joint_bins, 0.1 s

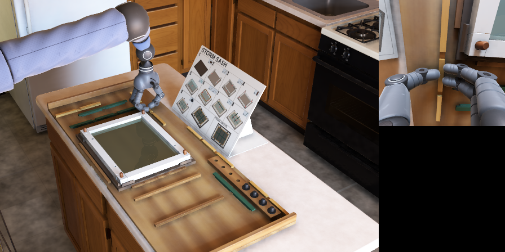R joints 96 -1 -123 69 -61 17 -15, 866 121 21, 0 0 -100, -100 4 0, 5, tips 0 -15 159, 15 12 160, -15 12 160. Torso joints 837. Base. Camera -60 -1521 1150, 48 69 -54, 82 -57 1

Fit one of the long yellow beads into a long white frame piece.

130 129 129 130 127 128 128 0 128 128 128 128 128 128 128 128 128 128 128 128 128
